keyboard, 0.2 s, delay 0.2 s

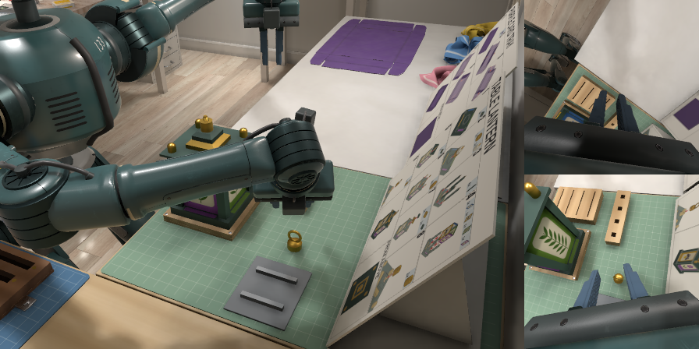R 33 460 584, 2 81 59, 100 -1 -2, 40. L 9 359 949, 0 100 0, 100 0 1, 18. Base. Camera 563, -2 57 82, 100 3 0

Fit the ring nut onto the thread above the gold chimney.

R> d1 f8 s2 k9 q18 l5
